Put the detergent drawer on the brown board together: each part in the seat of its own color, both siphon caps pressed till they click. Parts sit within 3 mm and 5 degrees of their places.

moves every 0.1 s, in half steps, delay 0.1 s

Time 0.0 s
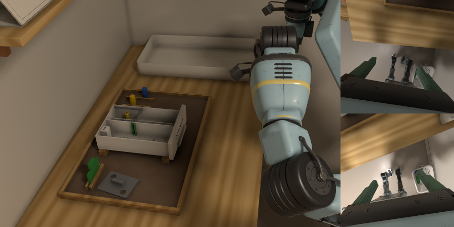C537 R575657507500600500535500594110e618639561 L547661443500600501536499593110e544638372

hold
B502500504
B508501514
B516503527
B524505540
B530507551
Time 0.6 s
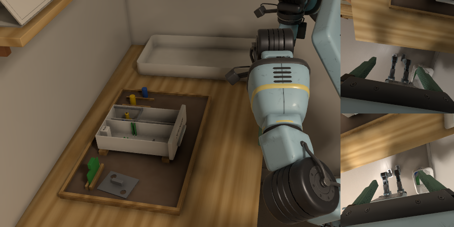C537 R564657502500600500528500596110e602639559 L541661436500600501529499596110e543638365

B535508560
B539509567
B541509572
B542510573
B542510573
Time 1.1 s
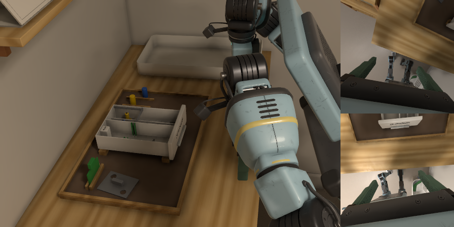C537 R531657482500600500505500600110e562639547 L524661412500600501506499600110e542638345

B540509569
B536508564
B531507555
B526506545
B519504533
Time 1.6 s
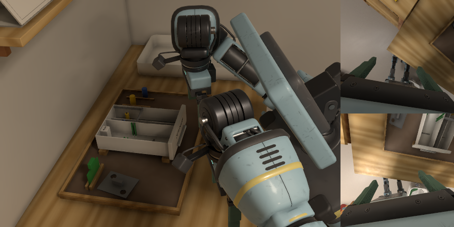C537 R503657452500600500481500598110e515639522 L513661382500600501482499598110e547638321

B512502520
B504501508
hold
hold
hold
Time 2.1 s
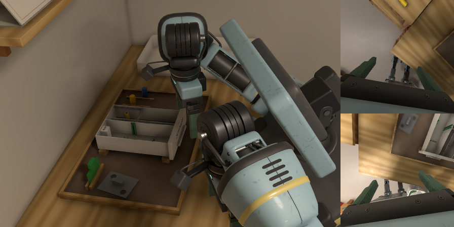C537 R499657445500600500476500597110e504639513 L512661376500600501477499597110e550638315

hold
R492508516500506500460
R485516537500512500460
R473524560500518500460e509524555
R466532577500524500460e517530570
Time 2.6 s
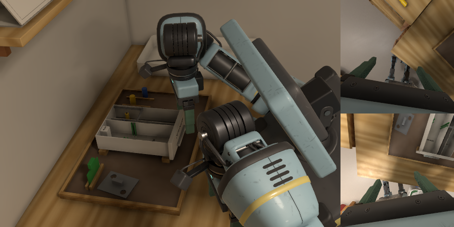C537 R496660450500600500482500598082e504641517 L512661376500600501477499597110e550638315

R464536585500528500469e526532576
R462536588500528500500e527534573
R462534588500528500500e530534567
R462536588500528500500e531534561
R462538588502528501500e531534555
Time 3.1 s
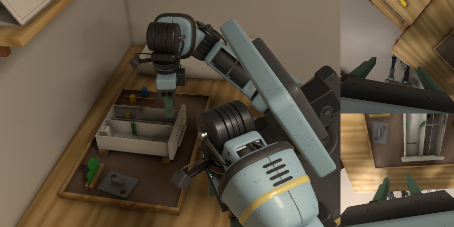C537 R486669474500600500508500600043e511650536 L512661376500600501477499597110e550638315

R460538587502528501500e533534551
R460536587500528500500e530532543
R463536587500528500500e532528540
R462538588500528500500e529532536
R462536588502528501500e524532529
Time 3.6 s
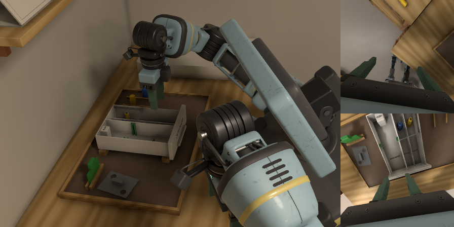C537 R475680498500600500534500594043e520659550 L512661376500600501477499597110e550638315

R460536587503528499500e523532526
R461536586500526500500
R463538587500528500500
R462538588502528501500
R460536587502528501500
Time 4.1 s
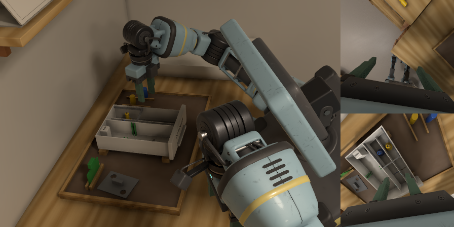C537 R465690523500600500558500581043e526668556 L512661376500600501477499597110e550638315

R460536587502528501500
R460536587502528501500
R461536586502528501500
R461538586502528501500
R463540582499526502500
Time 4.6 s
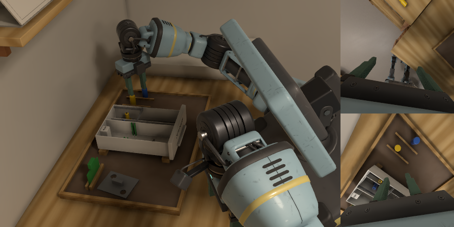C537 R454700547500600500578500563043e526672558 L512661376500600501477499597110e550638315

R466542572499524502500
R472540558502522501500
R483534536502516501500
R490526517502508501500
R495514506502504501500
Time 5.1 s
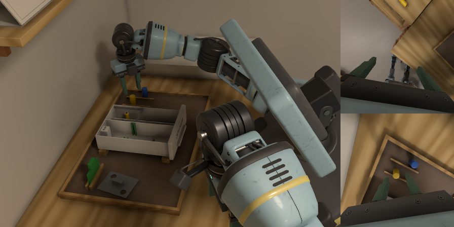C537 R447710563500600500589500546043e522674555 L512661376500600501477499597110e550638315

hold
hold
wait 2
R500504496
R501510494499500502500
R501518494
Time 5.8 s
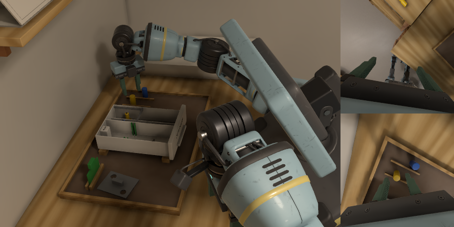C537 R447712563500600500589500545043e522675555 L512661376500600501477499597110e550638315

R501526494
R500530496
R499528497
R500520500
R500510500
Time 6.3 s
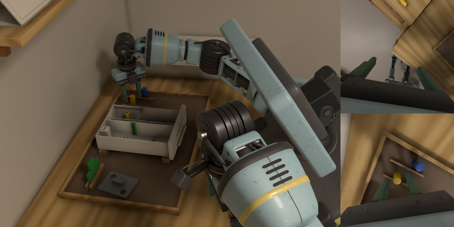C537 R447719562500600500589500545043e524677557 L512661376500600501477499597110e550638315

R500504500
hold
R500500500500500500460
R500500500500500500460
R500500500500500500460
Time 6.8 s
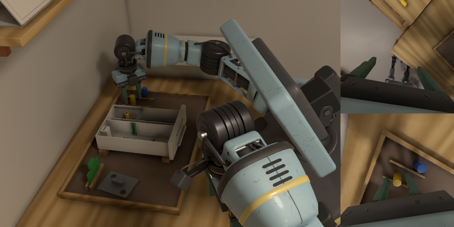C537 R447720562499600500589501545035e524677557 L512661376500600501477499597110e550638315

R500500500500500500472
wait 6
R502500501
hold
hold
hold
R499482497500506500500
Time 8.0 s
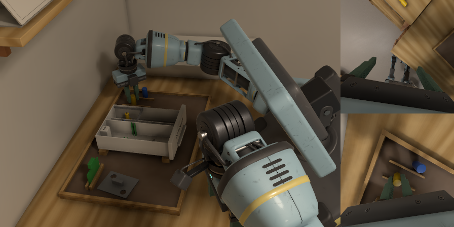C537 R447720562499600500589501545020e524677557 L512661376500600501477499597110e550638315

R498462495500512500500e496484494
R500448482500522500500e495476493
R499442469500530500500
R498444457500532500500
R498450448500534500500
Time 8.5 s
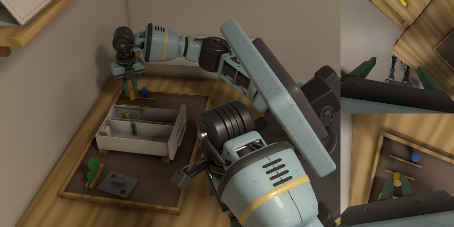C537 R447710558499600500595501531020e523673556 L512661376500600501477499597110e550638315

R496458443498534499500
R496462438498532499500
R497468437500534500500
R498474435500534500500
R498488439500530500500
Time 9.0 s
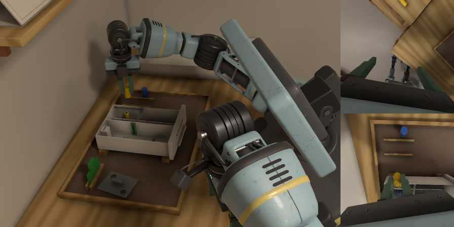C537 R446698542499600500600501499020e519669552 L512661376500600501477499597110e550638315

R498504448500526500500
R499518469498520499500
R499524488498512499500
hold
R500504500
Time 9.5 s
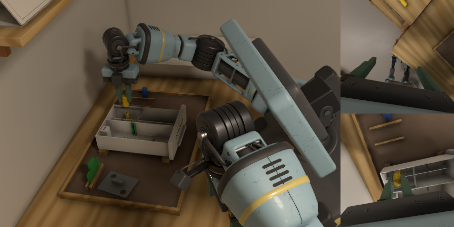C537 R446699531500600499597500478020e517669551 L512661376500600501477499597110e550638315

hold
hold
R500502496
R500506491
R500512491
R501518494e505496503
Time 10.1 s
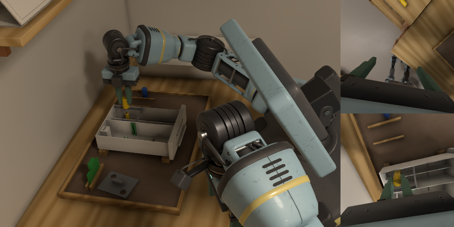C537 R446701530500600499597500477020e517670551 L512661376500600501477499597110e550638315

R501522498e505500504
R500522500
R500522500
R500520500
R500522500
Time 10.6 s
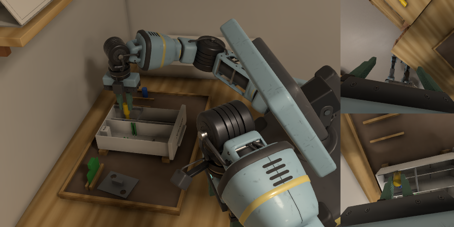C537 R446706529500600499597500477020e518671552 L512661376500600501477499597110e550638315

R500530500501500498500
R502528501
R502526501
R500524500
R500524500
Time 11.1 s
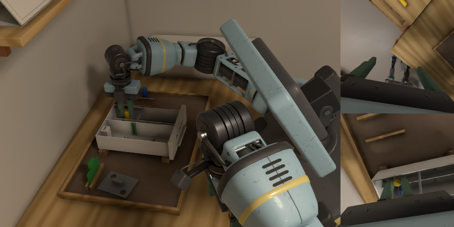C537 R446713529500600500597500477020e519673553 L512661376500600501477499597110e550638315

R500532500
R500540500
R500540500
hold
R501530503
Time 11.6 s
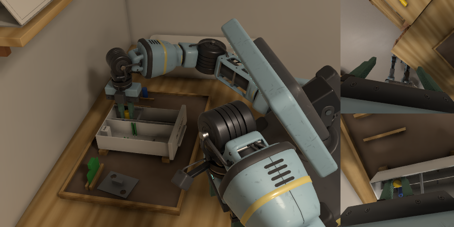C537 R446715529499600500597501477021e519674553 L513661376500600501477499597110e550638315

hold
R501528503
R501516503
R501504503501500498512
R500502500
hold
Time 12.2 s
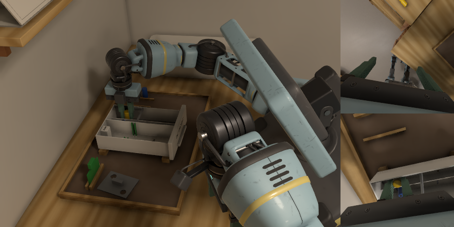C537 R446715529499600500597501477027e519674553 L512661376500600501477499597110e550638315

R500498500
R500494500
R500478500
R500460500
R501446507
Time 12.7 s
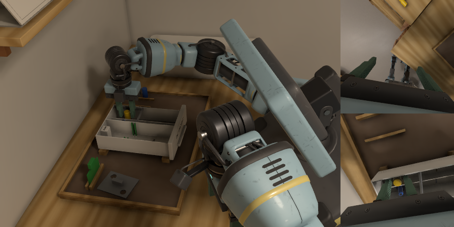C537 R446712529500600500597500477032e519674553 L512661376500600501477499597110e550638315

R505446518500500500511
R513462548
R522484579501500498500
R527500597e534506525
R527508601e533508524
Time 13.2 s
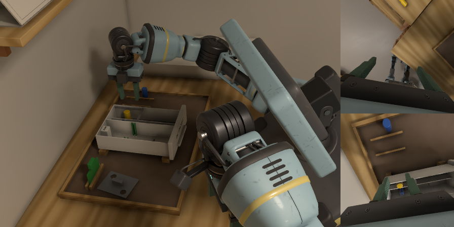C537 R449702542500600500597500477043e521672554 L512661376500600501477499597110e550638315

R527512601e534512523
R527516597
R524522589501498498500
R520526574
R513526548
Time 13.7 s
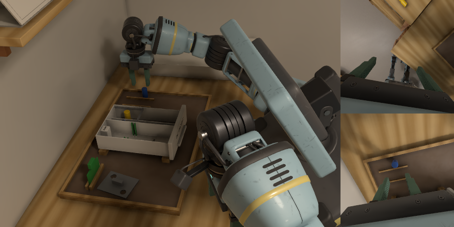C537 R456707568501600500598499478043e529675560 L512661376500600501477499597110e550638315

R508522526
R504514511
hold
hold
hold
hold
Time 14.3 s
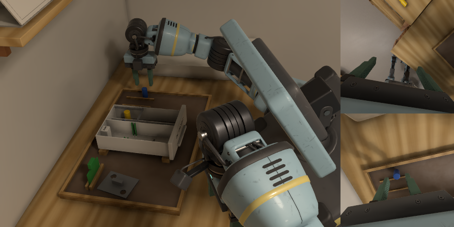C537 R458711574501600500598499478043e531677561 L512661376500600501477499597110e550638315

R498516499499500502500
R496532498
R498538499
R500534500
R500524500
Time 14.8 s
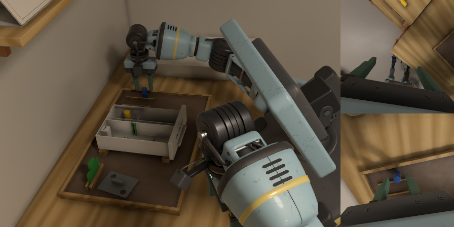C537 R457717573500600500598500478043e532678562 L512661376500600501477499597110e550638315

R500514500
hold
hold
R500500500499500502460
R500500500499500502460
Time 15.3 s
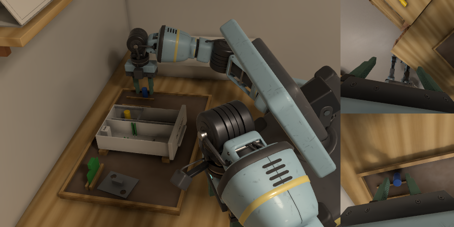C537 R457720573500600500598500478043e533679562 L512661376500600501477499597110e550638315

R500500500500500500460
R500500500500500500473
hold
hold
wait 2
R498480495
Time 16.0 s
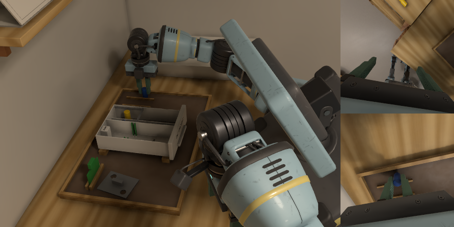C537 R457720573499600500598500478020e533680562 L512661376500600501477499597110e550638315

R496460485
R490446460
R484442437
R479448419501500498500
R477456409e468474478
